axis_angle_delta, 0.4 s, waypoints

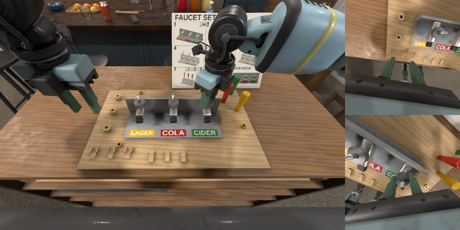R 496 -114 120, 0 0 -100, 70 -71 0, 32. L 407 207 192, 0 -1 -100, -7 -100 1, 40. Base. Head 0 51. Camera 185 0 437, 63 0 -78, 0 -100 0

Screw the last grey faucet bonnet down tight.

right rotation: 0.00 0.00 -1.00 53.7; gripper: 2.5
left position: 0.0 0.0 0.0; rotation: 0.17 0.96 -0.22 0.1
base: 0.0 0.0 0.0
